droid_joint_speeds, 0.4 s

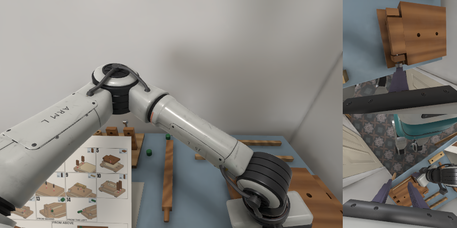R joints 129 49 -91 115 -54 104 -91, 331 -196 329, 0 0 -100, 32 95 0, 56. L joints 96 10 -104 109 -102 60 129, 375 -94 76, 15 -31 -94, 41 -84 34, 0. Torso joints 363. Base. Camera 148 41 530, 73 38 -56, 47 -89 0

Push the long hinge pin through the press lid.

[0.00, 0.00, 0.00, 0.00, 0.00, 0.00, 0.00, 0.56, -0.01, 0.04, 0.00, -0.03, 0.03, -0.01, -0.08, 1.00, 0.000, 0.000, 0.000, 0.000]
